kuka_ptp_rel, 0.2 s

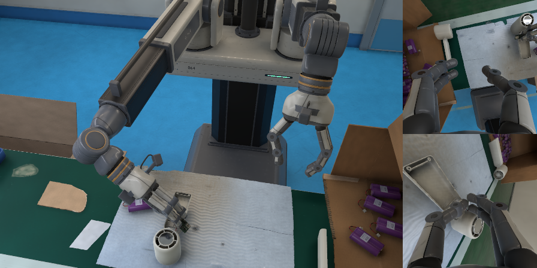R joints 9 85 204 54 -84 -76, 711 -80 818, 19 78 -59, 39 49 78, 0, tips 0 -12 145, 12 3 147, -12 4 146. L joints 0 109 96 4 -85 76, 637 152 964, 40 -6 -91, -25 -97 -4, 45, tips 0 31 145, 12 -30 146, -12 -30 146. Torso joints 508. Camera 1151 61 1503, -72 -14 -68, -18 98 -1

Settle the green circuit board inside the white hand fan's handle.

R: PTP_REL {A1 0.82, A2 -0.60, A3 12.8, A4 1.91, A5 -3.27, A6 -6.51}
L: GRIP(45.5)
